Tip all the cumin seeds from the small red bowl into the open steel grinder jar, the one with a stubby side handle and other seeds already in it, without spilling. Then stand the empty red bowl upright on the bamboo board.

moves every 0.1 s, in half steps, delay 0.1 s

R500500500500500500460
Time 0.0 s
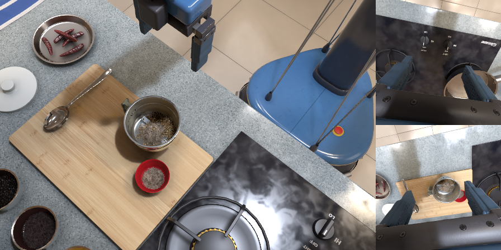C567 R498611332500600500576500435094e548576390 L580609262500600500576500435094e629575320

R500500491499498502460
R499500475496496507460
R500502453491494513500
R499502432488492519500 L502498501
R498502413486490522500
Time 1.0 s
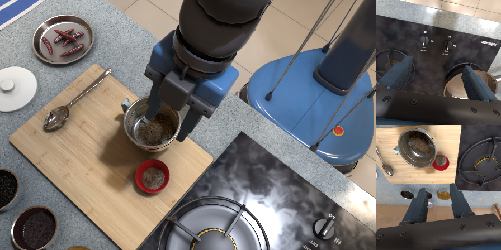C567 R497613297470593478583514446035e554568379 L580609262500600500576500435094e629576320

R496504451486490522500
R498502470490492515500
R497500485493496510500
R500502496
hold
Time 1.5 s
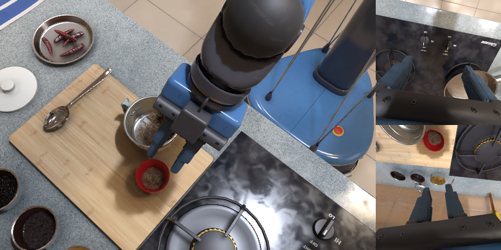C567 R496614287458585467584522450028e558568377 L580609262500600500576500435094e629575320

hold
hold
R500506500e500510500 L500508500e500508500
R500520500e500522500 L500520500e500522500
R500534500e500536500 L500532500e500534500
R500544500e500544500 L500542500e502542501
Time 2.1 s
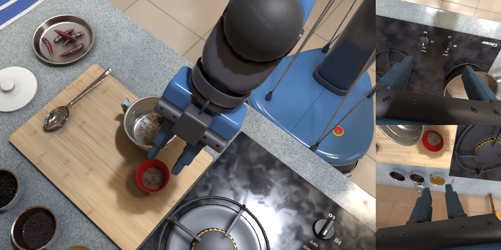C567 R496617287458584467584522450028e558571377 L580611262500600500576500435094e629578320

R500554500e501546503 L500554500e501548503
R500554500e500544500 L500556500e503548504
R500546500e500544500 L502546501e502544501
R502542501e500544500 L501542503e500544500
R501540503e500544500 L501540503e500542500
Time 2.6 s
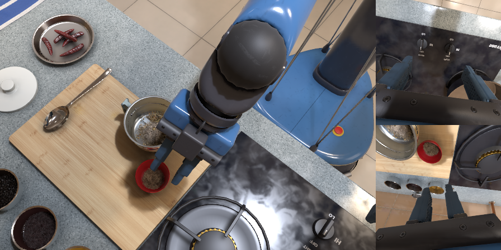C567 R496630287458584467584522450028e558583377 L580625262500600500576500435094e629590320

R499538502e500542500 L502538501e500540500
R500538500e500542500 L500540500e500540500
R500542500e500542500 L500542500e500542500
R500542500e500544500 L500540500e500542500
R500538500e500544500 L500538500e500542500
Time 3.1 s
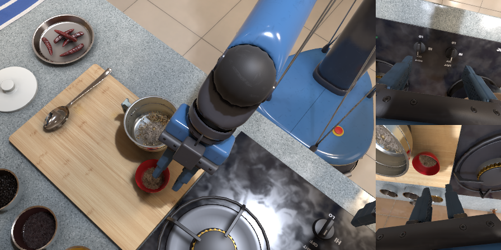C567 R496642287458584467584522450028e558595377 L580636262500600500576500435094e629602320

R502530501e500544500 L500532500e498540499
R502518501e500530500 L502520501e498528499
hold
hold
hold
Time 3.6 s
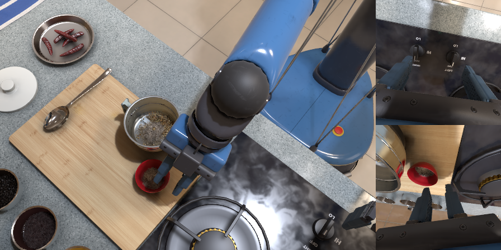C567 R496649287458584467584522450028e558603377 L580643262500600500576500435094e629610320

L499500502
R500502500
R498506499
R494518499500498500500
R490528502
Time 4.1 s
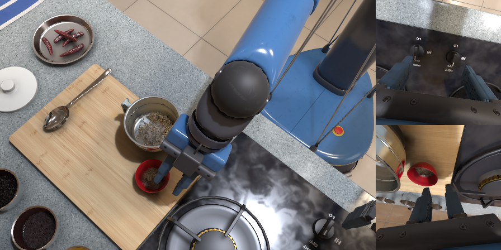C567 R496649287458584467584522450028e558603377 L580643262500600500576500435094e629610320

R492534503
R494532503
R494526503
R495520504 L502500501
hold
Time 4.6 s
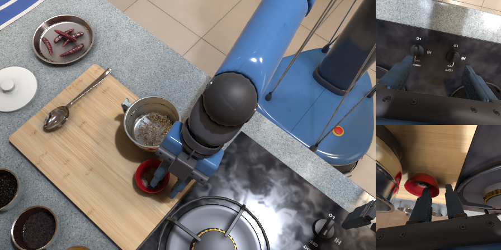C567 R494657288458585467584522451028e557602377 L580643262500600500576500435094e629610320

hold
R500498500
hold
R500500500500500500472
hold
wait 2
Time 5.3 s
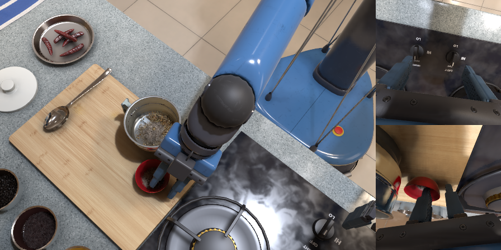C567 R493659288458585467584522451028e557602377 L580643262500600500576500435094e629610320

hold
hold
hold
hold
R500494500
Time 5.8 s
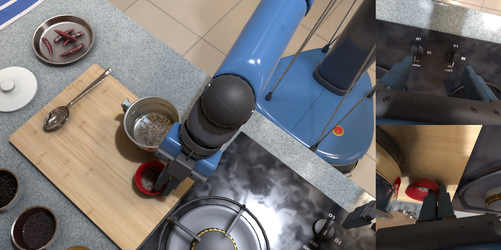C567 R493659288458585467584522451008e557602377 L580643262500600500576500435094e629610320

R501480498
R500462496498504499500
R499440493497514494500
R499428493493522487500
R502430496489530483500
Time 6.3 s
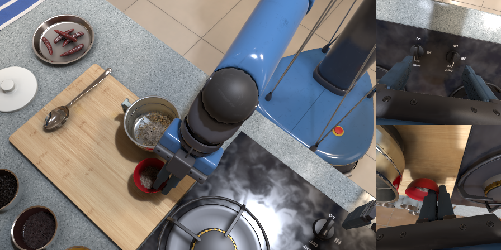C567 R493651287458585467582520447007e557600376 L580643262500600500576500435094e629610320

R500442504486536479500
R499452511484538478500
R501464516486538479500
R501472521487538477500
R501476523487538477500
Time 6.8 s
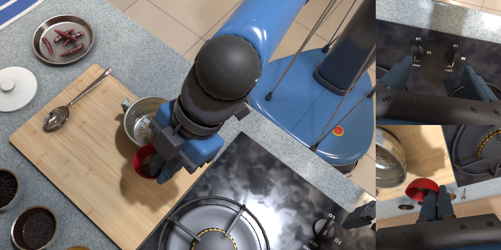C567 R493636288464588469562498421007e554596375 L580643262500600500576500435094e629610320

R503480529486538479500
R503486533486538479500
R501490532488536480500
R501494528489530483500
R501496523490520488500
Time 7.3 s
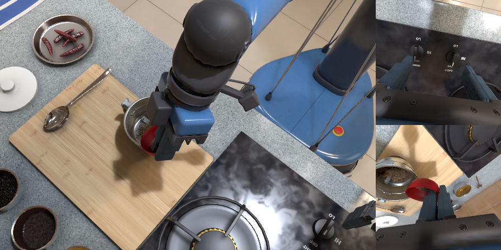C567 R494631296471591469528477407007e552600379 L580643262500600500576500435094e629610320

R501498516495512493500
R501498507499506497500
R502500501501502498500
hold
hold
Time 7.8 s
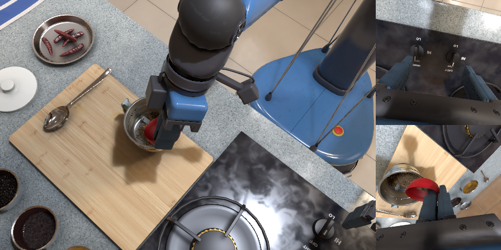C567 R494631299473591468515471405007e552603381 L580643262500600500576500435094e629610320

hold
hold
hold
R499498502493500496500
R498496504486500493500
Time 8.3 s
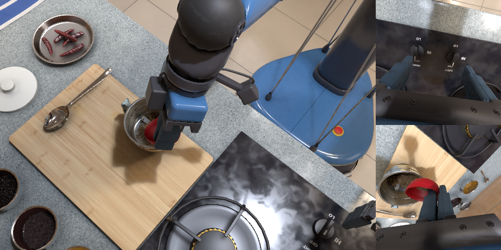C567 R494631299474591468515472405007e552603381 L580643262500600500576500435094e629610320

R496494507478500486500
R494492508472500484500
R493492510469500482500
R492494512470500480500
R492496512470500480500
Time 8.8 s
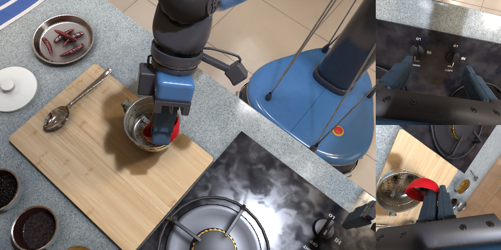C567 R493629301484585450510451414007e549609388 L580643262500600500576500435094e629610320

R494496511469500482500
R494496512467500481500
R493496514467498481500
R493496514469498482500
R493498514469500482500
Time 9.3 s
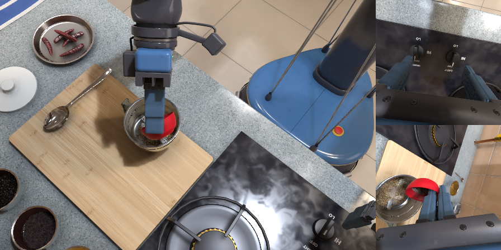C567 R491628304499568427499427432007e545617399 L580643262500600500576500435094e629610320

R493498514469500482500
R493496514469500482500
R493496514470500480500
R491496513471500483500
R492498512473500484500
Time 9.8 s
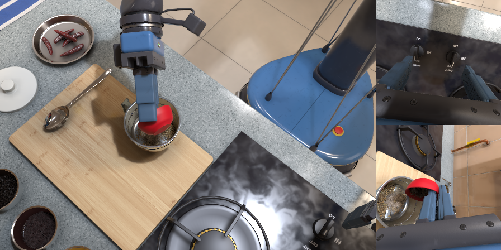C567 R488628308509543410484412456007e545622407 L580643262500600500576500435094e629610320

R494498512474500484500
R494498512476500485500
R494500511478500486500
R494502511476500485500
R494502512476500485500
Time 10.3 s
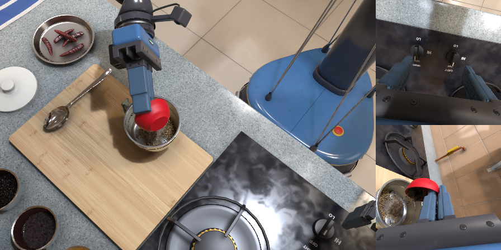C567 R486627311514519403471407478007e544625412 L580643262500600500576500435094e629610320

R494502512478500486500
R494502511478500486500
R494502511476500485500
R494504511477500488500
R495504509480500490500
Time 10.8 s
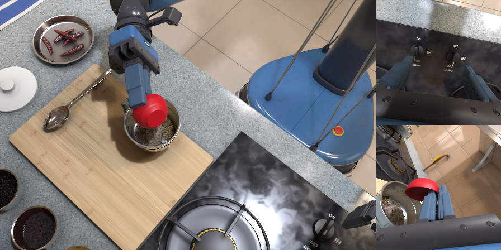C567 R485628314515495401458409498007e544625414 L580643262500600500576500435094e629610320

R496502507487500491500
R498500504494500495500
hold
hold
hold
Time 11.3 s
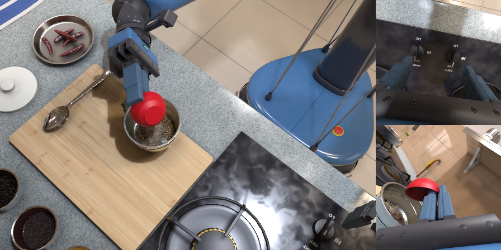C567 R483629316514483402452413508007e543624414 L580643262500600500576500435094e629610320

hold
R504498497506500505500
R506496492515500510500
R510494485529500517500
R512492481539500525500
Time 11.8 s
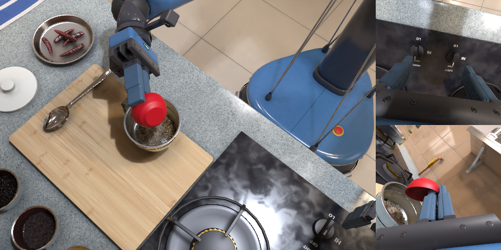C567 R484629315514489402456410503007e543625414 L580643262500600500576500435094e629610320

R516492479548500529500
R517496475553500532500
R516500474557500534500
R514504473556500536500
R515506476556500536500
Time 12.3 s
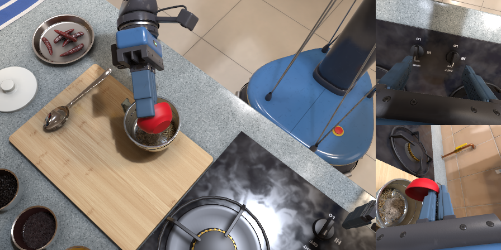C567 R488628308511537408481410461007e545623409 L580643262500600500576500435094e629610320

R515504476557500534500
R514502478553496537500
R516502479548490538500
R518502478540478541500
R517502475532466543500
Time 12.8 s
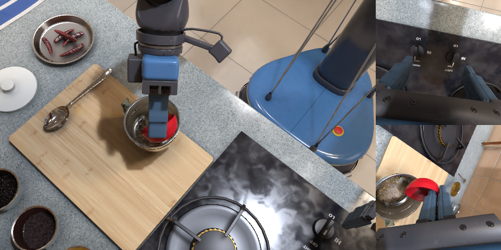C567 R492629302493578437511438422007e547613393 L580643262500600500576500435094e629610320

R516506473529460544500
R514512469528458542500
R512518468528458542500
R508522468527460543500
R506534467527460543500
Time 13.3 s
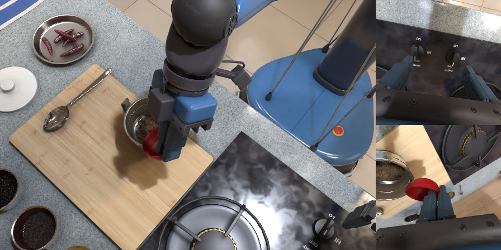C567 R496632294478587456559476423007e552605382 L580643262500600500576500435094e629610320

R505544469527460543500
R502562474524464537500
R499572479520470531500
R498570490510482519500
R499560497503492508500
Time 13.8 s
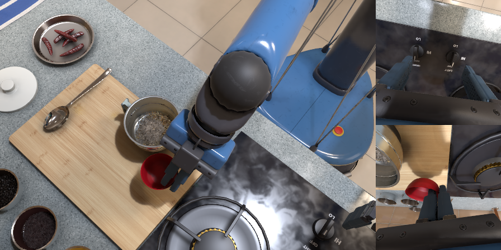C567 R497646286460585466583518448007e558601376 L580643262500600500576500435094e629610320

R499546502
R499532502
R501522503
R501514503
R501508503
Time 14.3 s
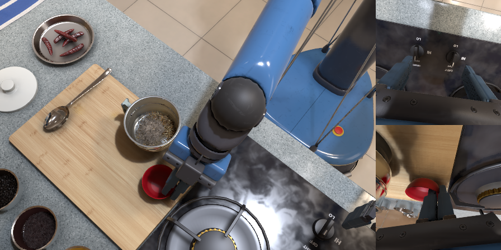C567 R497658285458584466584522451007e559602376 L580643262500600500576500435094e629610320

hold
hold
R500500500500500500525
hold
hold
hold
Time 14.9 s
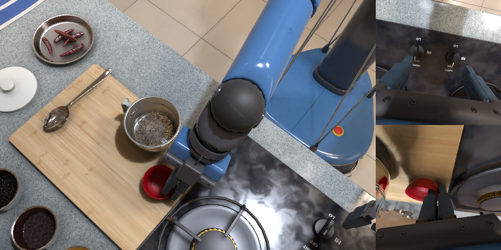C567 R497659286458584466584522451014e559602376 L580643262500600500576500435094e629610320

R500498500
hold
R503488499
R507474499
R516454499
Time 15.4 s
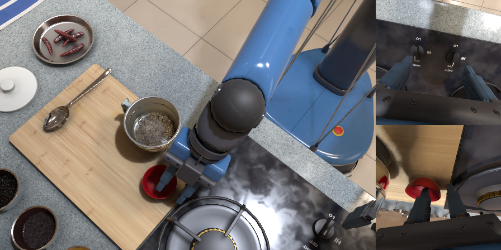C567 R497658286458584466584522451032e559602376 L580643262500600500576500435094e629610320

R526432502
R537424510
R550432521
R550450526
R537468524
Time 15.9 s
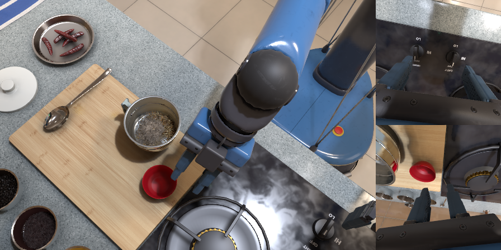C567 R505641288458584466584522451032e563609378 L580643262500600500576500435094e629610320

R524484515
hold
R502500501
hold
hold
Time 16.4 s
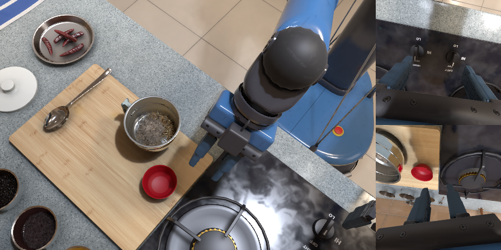C567 R511637291458584466584522451032e566613380 L580643262500600500576500435094e629610320

hold
hold
hold
hold
hold
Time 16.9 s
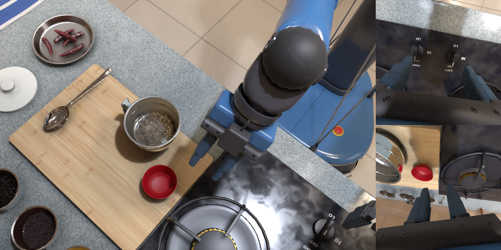C567 R511637291458584466584522451032e566613380 L580643262500600500576500435094e629610320

hold
hold
hold
hold
hold
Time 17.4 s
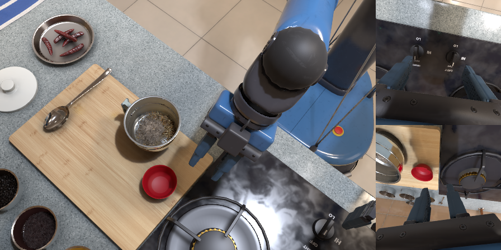C567 R511637291458584466584522451032e566613380 L580643262500600500576500435094e629610320

done
